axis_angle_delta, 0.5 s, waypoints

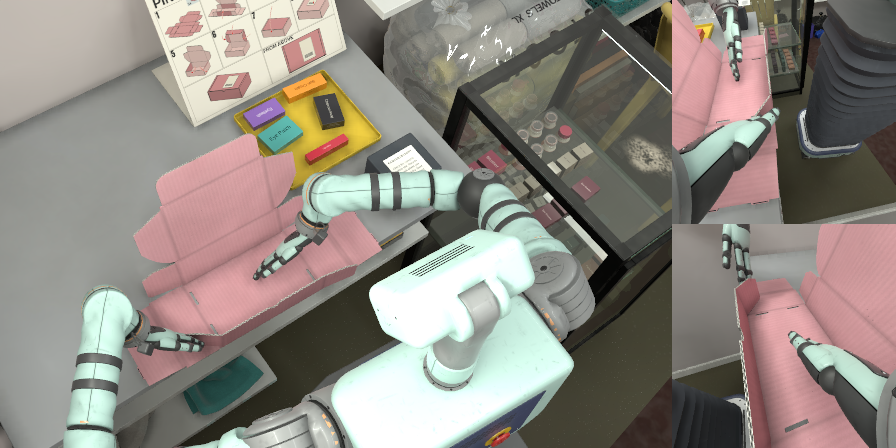R 384 20 887, -65 8 -76, 55 73 -39, 24, tips 46 88 62, 22 121 81, 4 128 87. L 321 320 923, -59 21 -78, -31 83 46, 25, tips 47 -87 63, 23 -121 81, 4 -128 87. Base. Camera -184 380 2340, 39 -30 -87, -50 -86 7

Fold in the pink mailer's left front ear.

right position: -0.4 -0.3 -1.0; rotation: -0.64 0.76 0.10 4.7; gripper: 0.9; thumb: 0.1 0.0 0.1; middle: -1.5 -1.8 1.3
left position: 3.3 -7.0 -1.6; rotation: -0.05 -1.00 0.08 0.5; gripper: 2.5; thumb: 0.0 0.0 0.0; index: -0.1 0.0 0.0; middle: -0.1 -0.2 -0.2
base: 0.0 0.0 0.0
